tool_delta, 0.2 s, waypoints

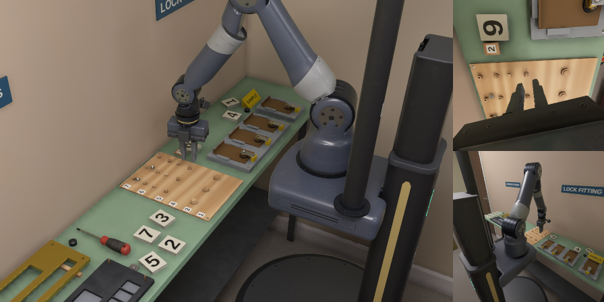R -90 954 1361, 1 100 0, 97 -1 -25, 19. Base. Camera 1008, 1 57 82, 100 -2 0

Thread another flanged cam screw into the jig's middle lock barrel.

R448428499501500420500 B500500500
